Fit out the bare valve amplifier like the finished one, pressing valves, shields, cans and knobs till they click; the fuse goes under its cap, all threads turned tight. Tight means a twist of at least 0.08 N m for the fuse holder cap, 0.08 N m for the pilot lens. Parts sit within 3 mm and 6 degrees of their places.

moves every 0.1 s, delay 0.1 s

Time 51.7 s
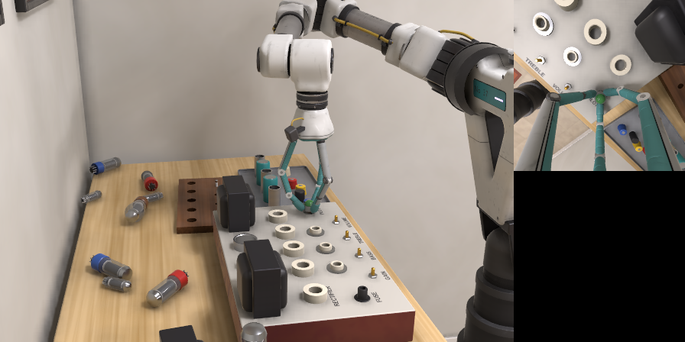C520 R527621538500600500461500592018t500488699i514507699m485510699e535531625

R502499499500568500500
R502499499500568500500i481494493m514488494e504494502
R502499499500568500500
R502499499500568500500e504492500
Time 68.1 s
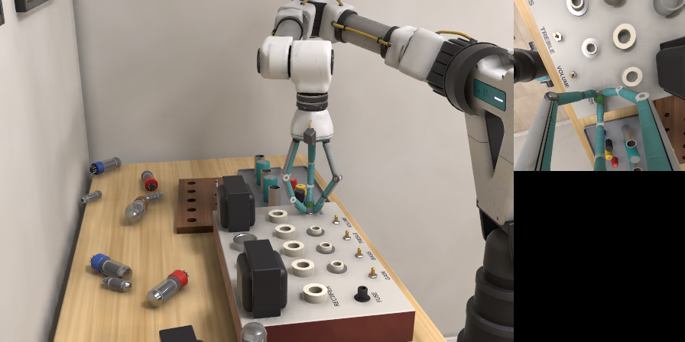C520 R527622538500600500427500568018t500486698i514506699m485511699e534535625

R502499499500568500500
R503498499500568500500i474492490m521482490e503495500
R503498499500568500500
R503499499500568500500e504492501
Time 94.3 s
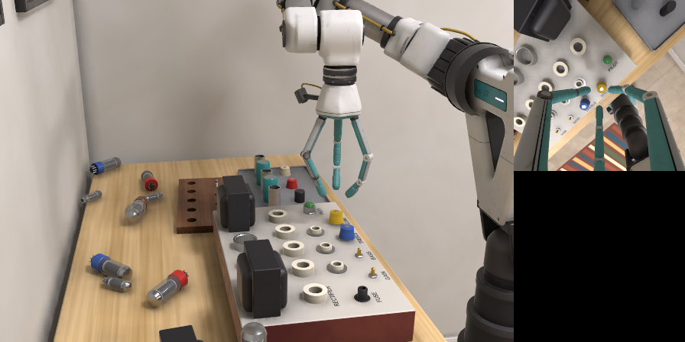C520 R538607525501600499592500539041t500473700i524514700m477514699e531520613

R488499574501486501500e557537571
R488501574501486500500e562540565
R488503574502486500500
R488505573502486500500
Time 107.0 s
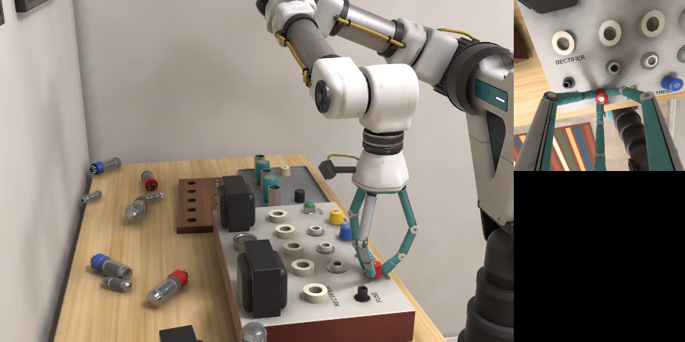C520 R548621473500600501552499585020t500487697i517510698m487509698e517520551

Rt500499499i502501499m500500499
R500500500t500499499m500501499
Rt500491501i506503501m493504500
Rt500487502m490505501
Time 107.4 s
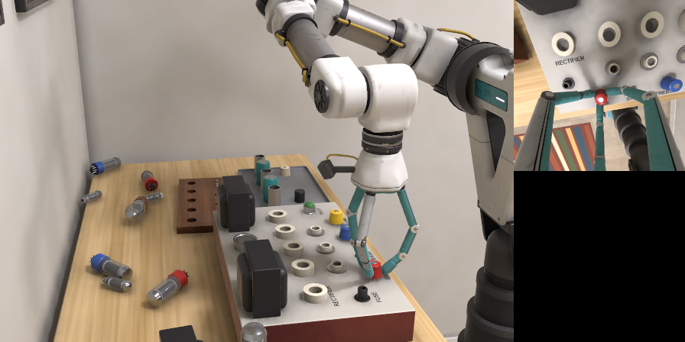C520 R547621473500600501552499585025t500484696i519511697m484510698e517520551

Rt500489503m491504502
Ri501501501m496501501
Rt500499501
hold
R501497499t500501500i498499500m502499500
R501492499t500506498i493496498m507496498
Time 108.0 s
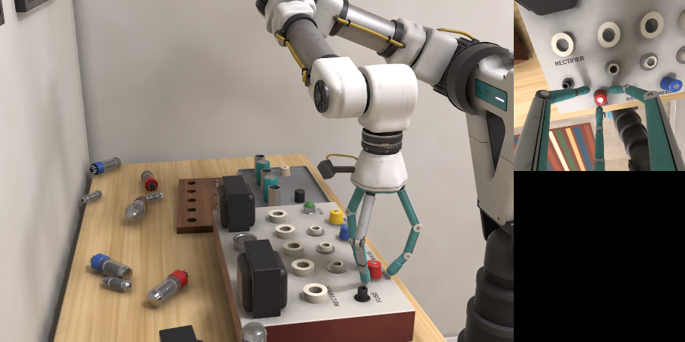C520 R547621474500600501552500585044t500472699i524514699m475515699e517520551

R501482500t500501500i499499500m501499500
R501469501t500506499i493496499m506496499
R499462514501499500500t500498501i503502501m497501501
R495462536500497500500t500498501i503502501e506483547
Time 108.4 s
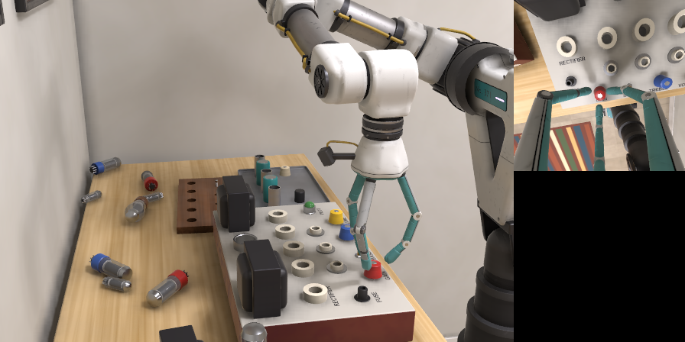C520 R547614474500600501552500585032t500477698i518510698m480511698e517518553

R491469558500495500500
R488477571500494500500
R488485576501495500500
R488490577501495500500e516511588
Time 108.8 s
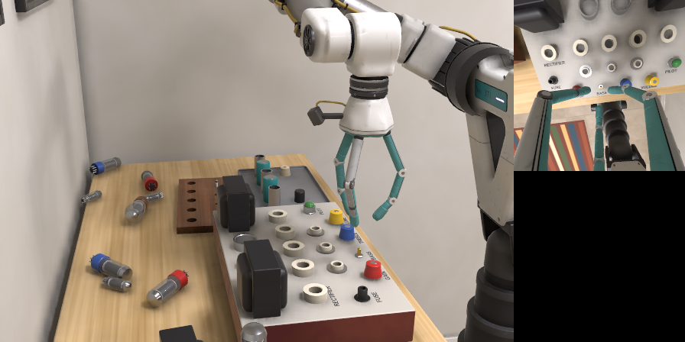C520 R544604494499600500547500588040t500473700i523513699m477513699e520514573

R488494577501495500500e523515589
R488496577501494500500e530520589
R488497577501494500500e537526587
R488498577501494500500e545530584
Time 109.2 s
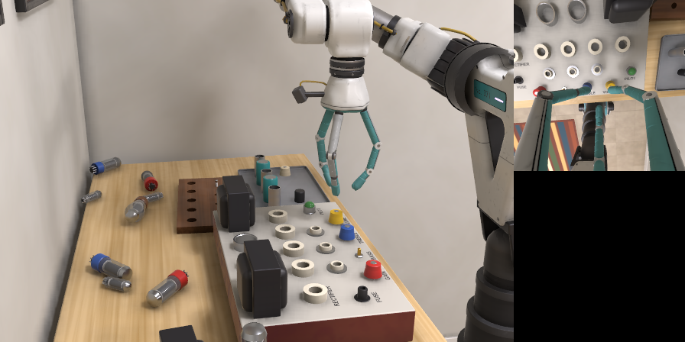C520 R539602518499600500542501591040t500473700i523513700m477513699e527518605

R488500577501495500500e552535580
R488501577501495500500e558539573
R488502577501495500500e564540566
R488503577502494500500
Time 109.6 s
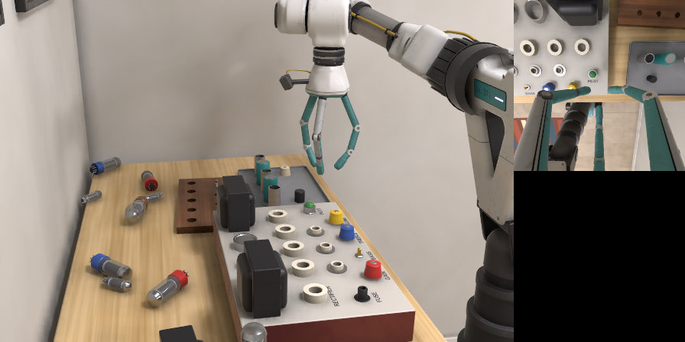C520 R534602549499600499535501594040t500473700i523513700m477513699e544530633

R488504577501494500500
R488505576501494500500
R487506577501495500500
R488507577502495500500
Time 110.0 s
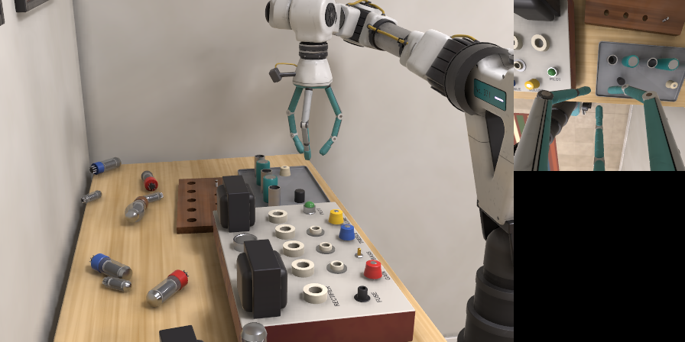C520 R529604576500600499529501596040t500473700i523513700m477513699e567544652

R488509576502495500500
R488511576501494500500
R488513576501494500500
R488516576501494500500e540525504
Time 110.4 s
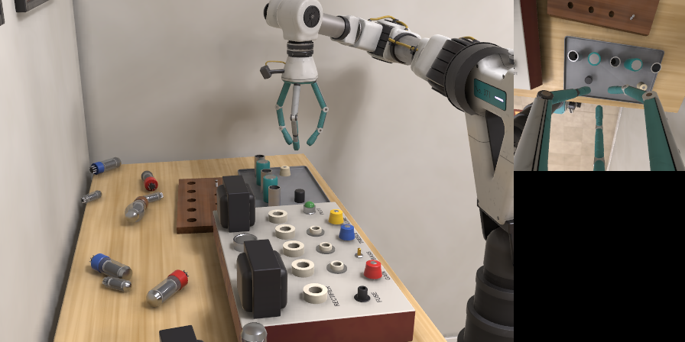C520 R524608603500600499523501597040t500473700i523513700m477513699e587556659

R488519573501495501500e533522502
R489525568501495501500e528518501
R492526555501495501500e521513500
R495525536
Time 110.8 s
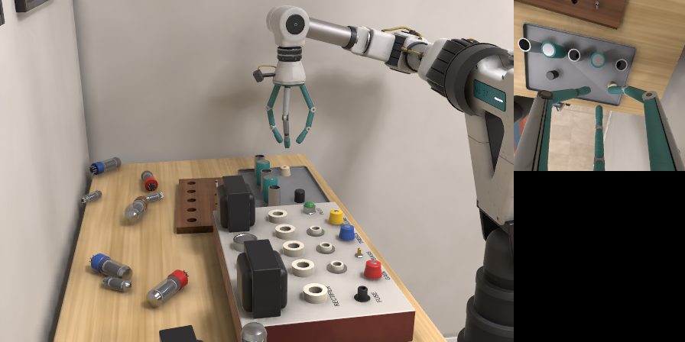C520 R520614626500600499517501598040t500473700i523513700m477513699e600564660

R498519518
R499510506501499501500
R501503501501499500500
hold
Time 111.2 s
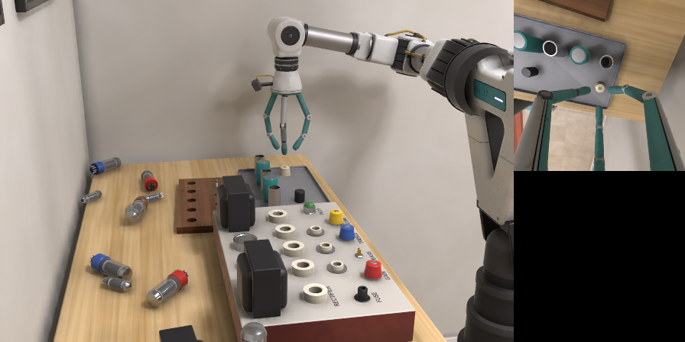C520 R519622636500600500514500599040t500473700i523513700m477513699e603566660

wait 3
R501498498
hold
R501497498
hold
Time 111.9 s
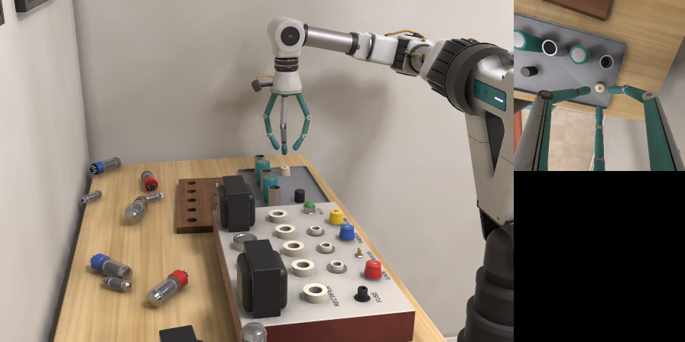C520 R519622636500600500514500599040t500473700i523513700m477513699e603566660

R501498499
hold
hold
R501504499t500502499i498499499m501500500
R501510498t500506499i493496498m506497499
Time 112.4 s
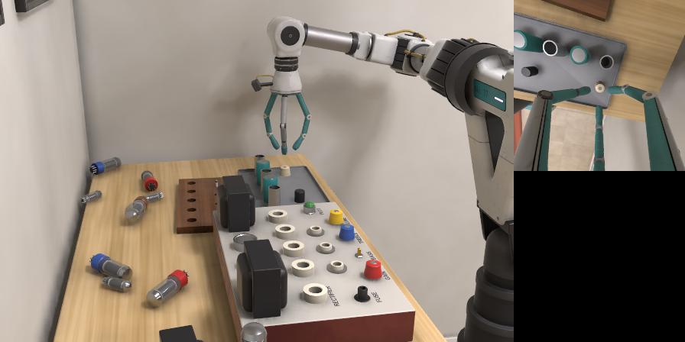C520 R519621635500600500514500599040t500473700i523513700m477513699e603566660

R501521498t500502500i499499500m501500500
R500528498t500502500i497499500m503498500
R501531499t500498501i503502501m499501501
R501527499e503505499
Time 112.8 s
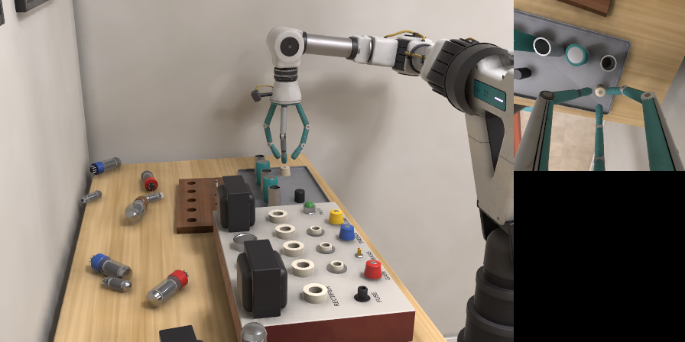C520 R519628635500600500514500599033t500477699i519511699m480512699e604566660

R501520499
R501513499
hold
hold
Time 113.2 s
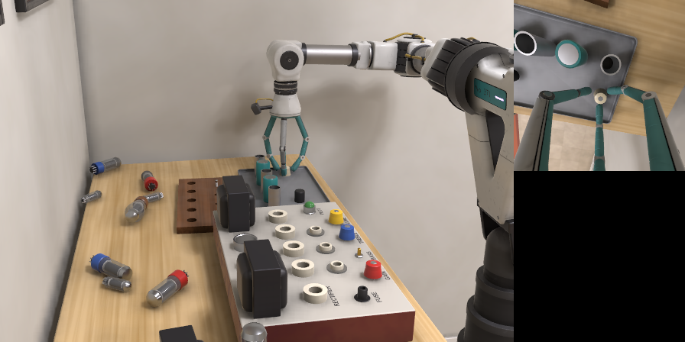C520 R519637635500600500514500599036t500476700i521512699m480512699e604567660

R501499499
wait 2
Rt500506500i496498500m504497500
hold
Rt500506500i496498500m504497500
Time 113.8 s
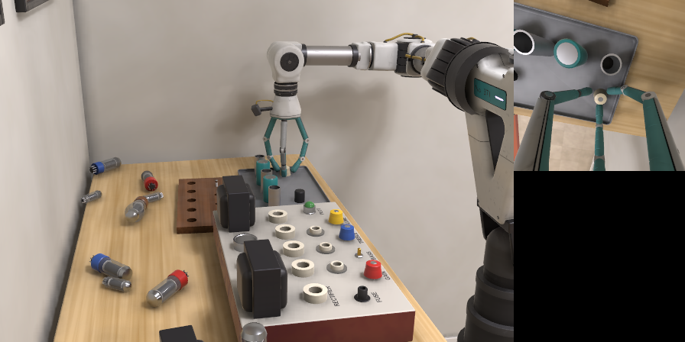C520 R519637635500600500514500599030t500479700i519511699m481511699e604567660

Rt500506500i496498500m504498500
Rt500506500i496498500m504498500
Rt500502500i501500500m501500500
Rt500505498i494496498m507496498
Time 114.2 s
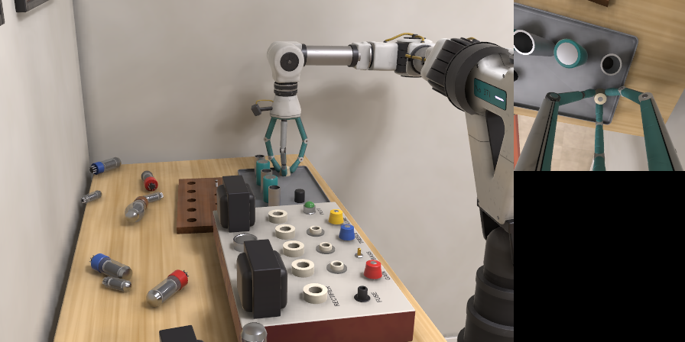C520 R519637635500600500514500599022t500485700i517510700m484509700e604567660

Rt500510496i487492495m514492495
Rt500514494i481489493m518489492
Rt500513495m518489492
R501496499i483490494
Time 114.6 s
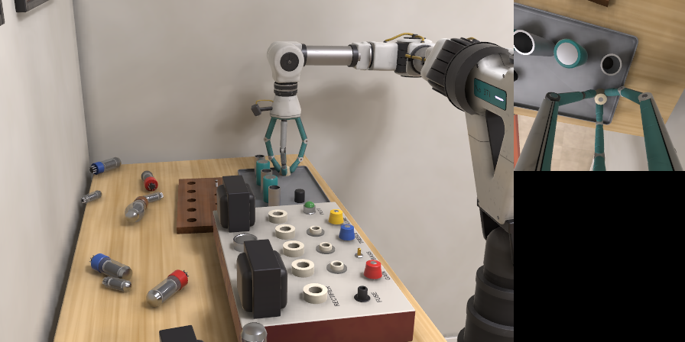C520 R519637635500600500514500599019t500487699i515509699m485509699e604567660

R501491499t500512496i483491494m517490493
R502480496
R503467490
R505460477
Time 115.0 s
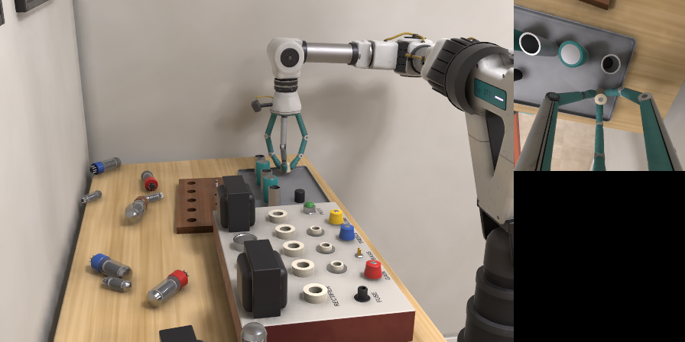C520 R519633635500600500514500599019t500487699i515509699m485509699e604567660

R508460461
R510465446
R512471438500501500500
R513476435
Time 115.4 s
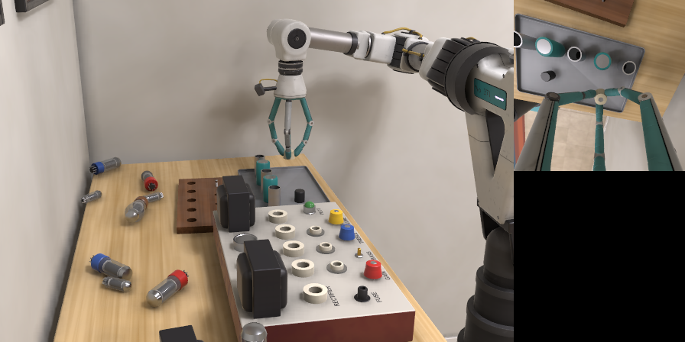C520 R521620621499600500514500599019t500487699i515509699m485509699e601564660

R513481433
R513483432
R513485432
R514486432
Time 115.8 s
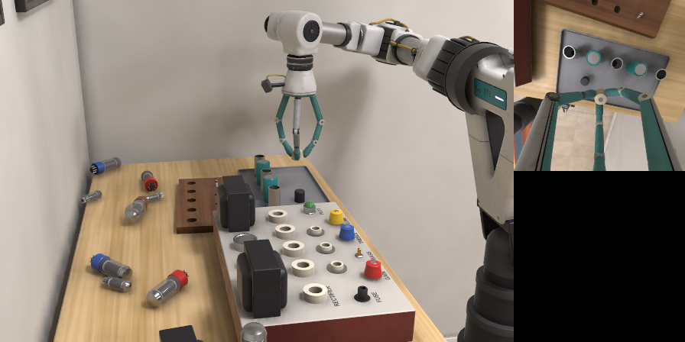C520 R525614601499600501515499599019t500487699i515509699m485509699e589558659

R514488432
R514489431t500511497i482492494m518489493e451469480
R514491431e448465476
R513491432499501500500e447464469
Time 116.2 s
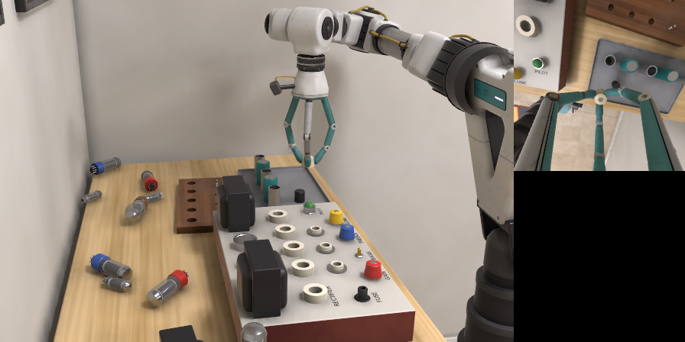C520 R529610574499600501514499599019t500486699i515510699m485508699e571549654

R514492432e445468462
R514494432t500512496i484491494m519491493e446468456
R514494431e447469450
R514495431e450470444
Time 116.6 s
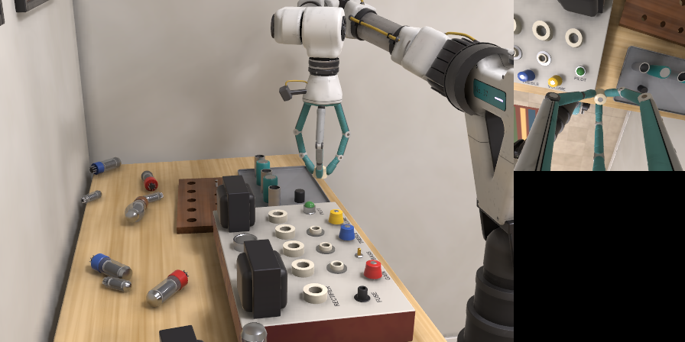C520 R534608551499600501515499599019t500486699i514510699m485508699e550535640

R514496431
R514498431499501500500
R514499431e462482431
R513501431e468483430
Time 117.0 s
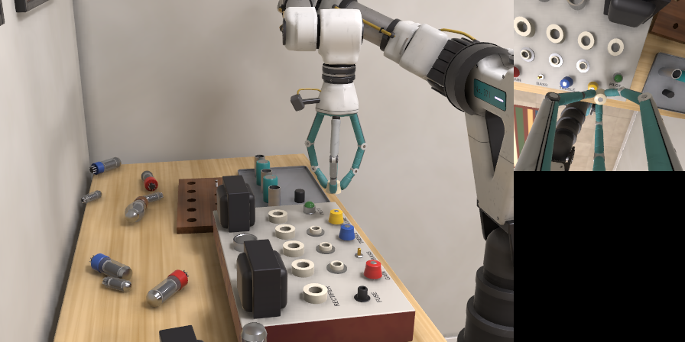C520 R538607527499600501516500599019t500486699i514509699m485508699e531524617

R514503431e473487428
R514507433e478491429
R513511436
R511515447
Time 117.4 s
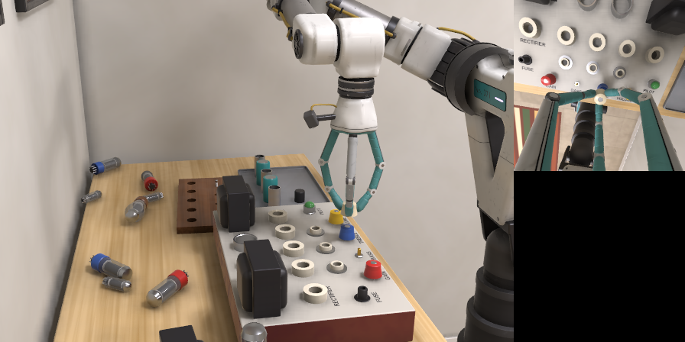C520 R542608506500600501516499599019t500486699i514509699m485508699e521518589

R508516464t500511496m519492492
R505513481
R502507493
hold
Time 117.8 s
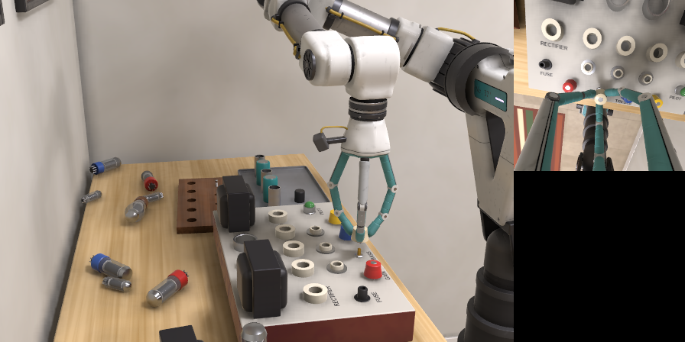C520 R545614491500600500516500599019t500487699i515509699m485509699e517519572

R501500499
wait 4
R501500499
hold
hold
hold
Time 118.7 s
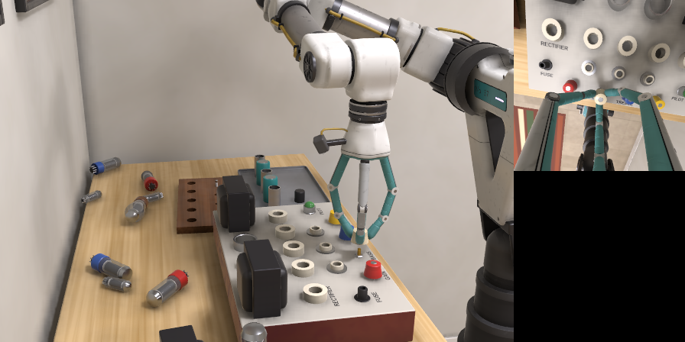C520 R545614491499600500516500599019t500487699i515509699m485509699e516520572

R501503499
R501506498500500499500
R501509498i483492493m519491493
R501509499
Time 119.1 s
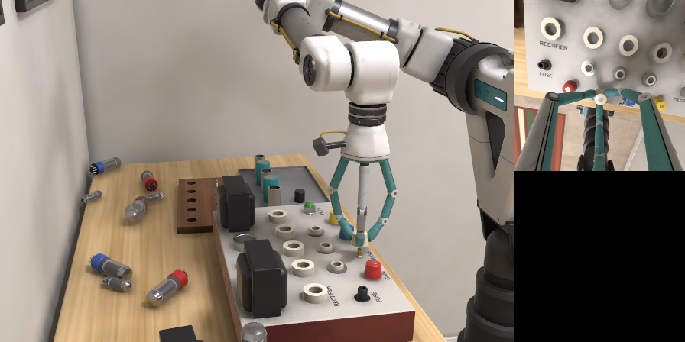C520 R545615491500600500516500599019t500487699i515509699m485509699e516520572

R501508499
R502507499
R501507499
R501507499
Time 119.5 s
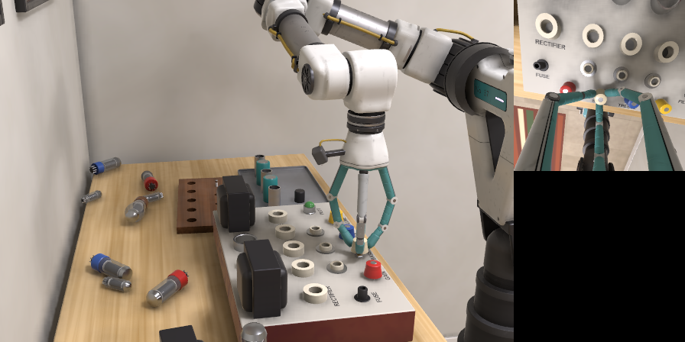C520 R545619491500600500516500599019t500487699i515510699m485509699e515522571

hold
R502502499
hold
hold
R501503500t499522492i468483485m535482483
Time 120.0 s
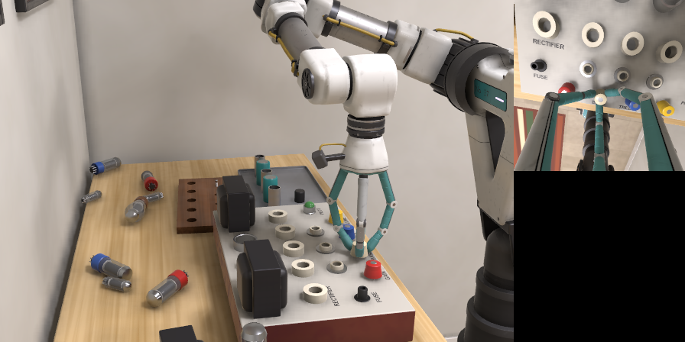C520 R545620491500600500516500599019t500487699i515510698m485509699e515523571

R501505500t499538482i450472469m553472467
R501508500t499546475i442468459m560467456
R501511500m560467456
R501514500t499544477i442468459
R502517500t500545475i444466461m558465459e498506496
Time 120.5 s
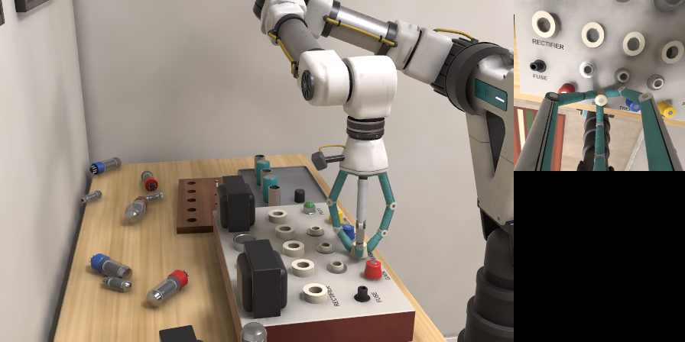C520 R544621491500600499516501599017t500489697i514510697m486510698e515524571

R502518500
R502519500
R502519500
hold
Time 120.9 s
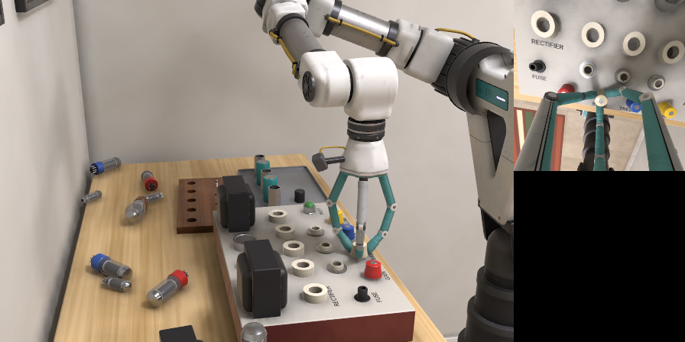C520 R544622490500600500516501599018t500489696i514510697m485510697e515523570

hold
R502513501
R502507501
R502501501
R502497501
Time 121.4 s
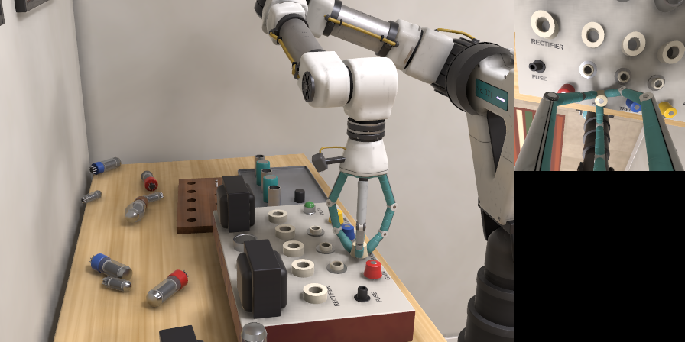C520 R544622490500600500516500599017t500489696i514510697m485510697e515523570

R502496500
hold
hold
R502497500
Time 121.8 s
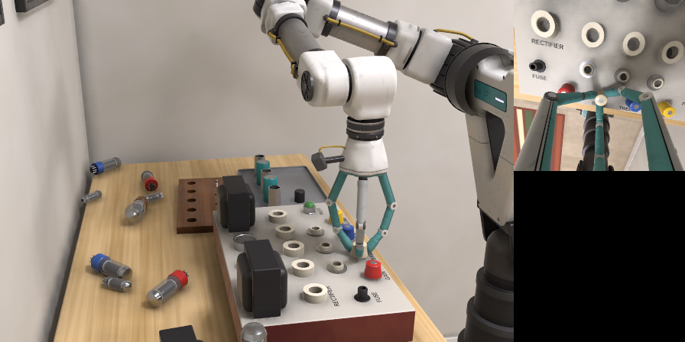C520 R544621491500600500516500599017t500489696i514508697m485509697e515523570

hold
R502497500
R502498500t500524490i469482485m532481485
R502499500t500501500i500500501m500500501
Rt500499500i501501500m499500500
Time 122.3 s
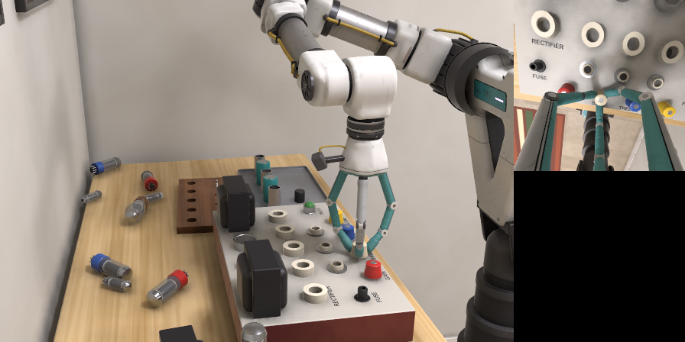C520 R545621491500600500516500599018t500488697i514508697m485509697e515523570

Rt500499500i501501500m499501500
Rt500500499i501500499m499501499
Rt500499499i501501500m498501500
Rt500491501i507504501m494504501
R501500499t500487502i508505502m494504502
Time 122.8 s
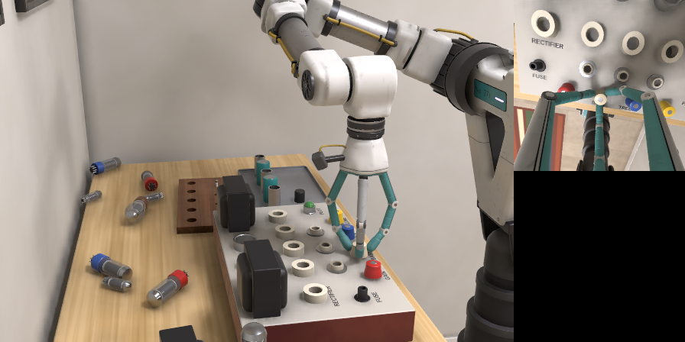C520 R545621491500600500516500599025t500484697i517510697m482511698e515523571

Rt500489502i506503501m495503501
Ri502501501
Rt500499501
hold
R502499499t500501500i498499500m501499500
R502494499t500503499i495497499m503497499
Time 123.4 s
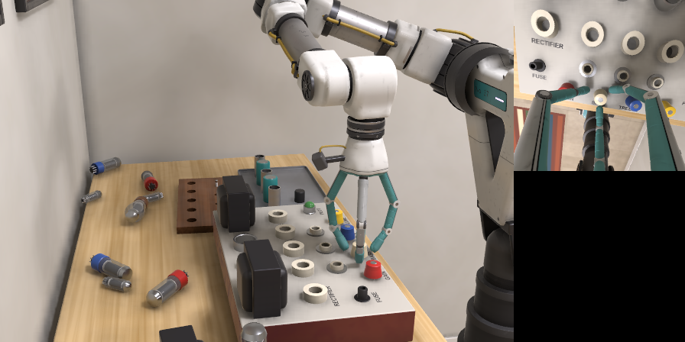C520 R545621491500600500516500599043t500472699i524514699m476514699e515523571

R501487499t500508498i490494497m509494498
R500475500t500501500i498499500m501499500
R498466504t500498501i504502501m497502501
R487464522m495503502
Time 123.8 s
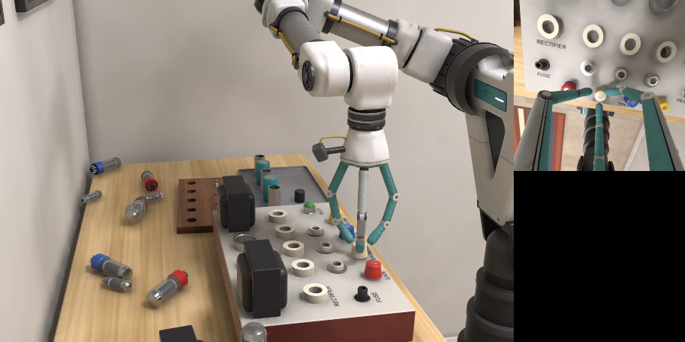C520 R545617491500600500516500599029t500477698i517510698m482510698e516521571

R476469542e514495561
R466478559
R463487566
R462493567
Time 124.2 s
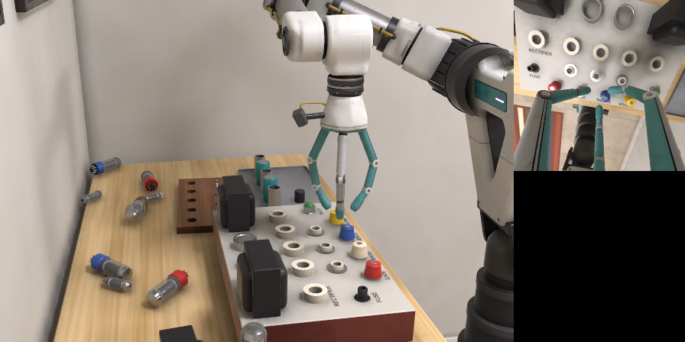C520 R536606506500600499516501599040t500474699i523513699m477513700e520519589

R462497567e529520571
R461500567e533520567
R462501567
R462503566
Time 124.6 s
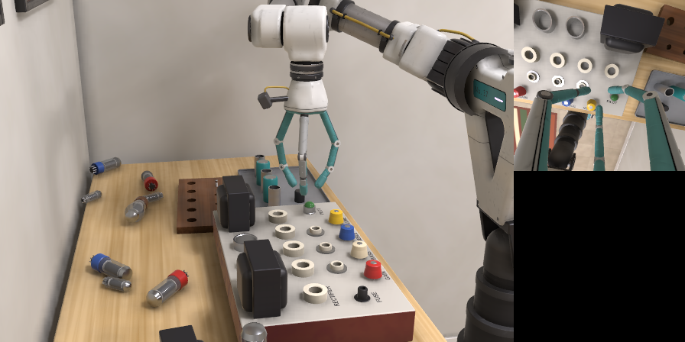C520 R522605529501600499516501599040t500474699i523513699m477513700e530526615

R461505566
R461506566e535522542
R461506567e534520536
R462508567e531519530
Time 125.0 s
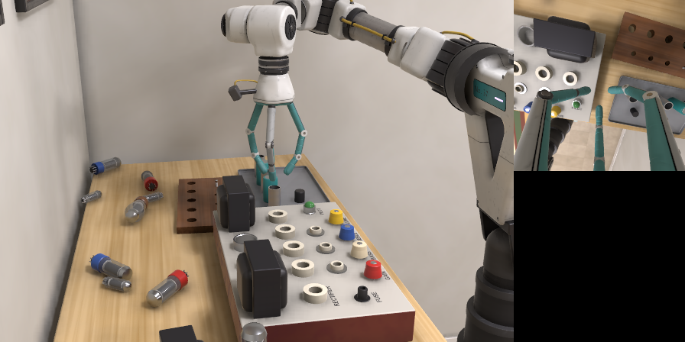C520 R508607553501600499516501599040t500474699i523513699m477513700e542534633

R462509566e528519526
R462512566502501501500e524516521
R462513566
R462516565
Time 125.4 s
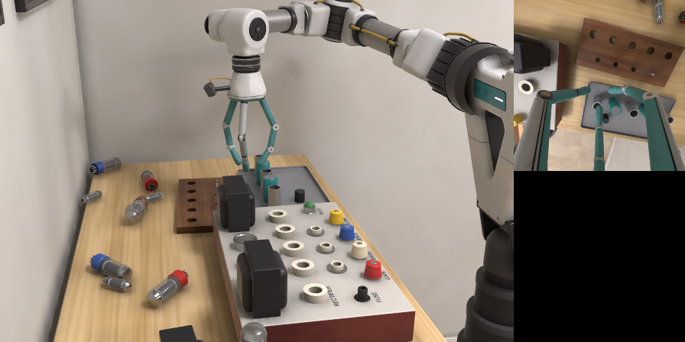C520 R494611577501600499517501599040t500474699i523513699m477513700e552540643

R463519564
R465524561
R469528555
R478527539
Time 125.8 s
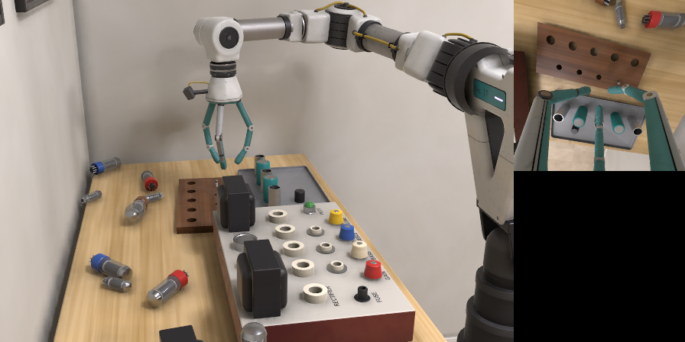C520 R481619599501600500517500599040t500474699i523513699m477513700e556545646

R488523523
R495514509
hold
hold
